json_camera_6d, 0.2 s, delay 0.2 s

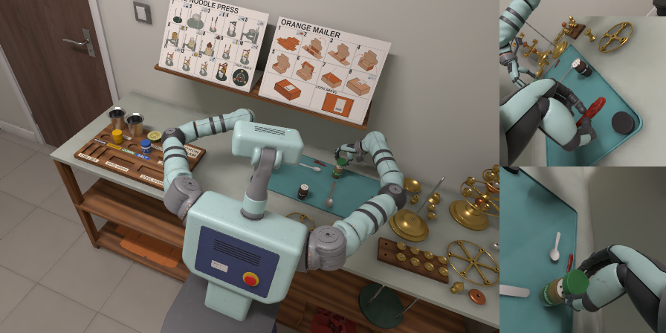R 409 -24 1439, -9 70 70, -63 -59 51, 36, tips 12 15 104, 18 64 105, 3 63 105. L 47 -28 1385, -9 70 70, -93 -31 19, 3, tips 14 -27 90, 16 -46 91, 5 -37 55. Base. Camera 1056, 9 -71 -70
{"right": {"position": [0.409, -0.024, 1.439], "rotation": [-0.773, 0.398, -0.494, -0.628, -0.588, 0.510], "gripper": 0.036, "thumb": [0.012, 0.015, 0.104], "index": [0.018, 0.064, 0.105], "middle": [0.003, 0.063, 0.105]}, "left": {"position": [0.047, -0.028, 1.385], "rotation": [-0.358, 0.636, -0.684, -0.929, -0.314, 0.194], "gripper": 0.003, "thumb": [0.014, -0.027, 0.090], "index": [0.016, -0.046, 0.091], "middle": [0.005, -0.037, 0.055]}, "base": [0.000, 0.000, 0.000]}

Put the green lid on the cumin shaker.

{"right": {"position": [0.406, -0.005, 1.455], "rotation": [-0.772, 0.391, -0.500, -0.628, -0.585, 0.512], "gripper": 0.021, "thumb": [0.014, 0.028, 0.102], "index": [0.017, 0.055, 0.103], "middle": [0.003, 0.059, 0.104]}, "left": {"position": [0.047, -0.028, 1.385], "rotation": [-0.358, 0.636, -0.684, -0.929, -0.315, 0.194], "gripper": 0.000, "thumb": [0.014, -0.030, 0.088], "index": [0.016, -0.043, 0.090], "middle": [0.005, -0.037, 0.055]}, "base": [0.000, 0.000, 0.000]}
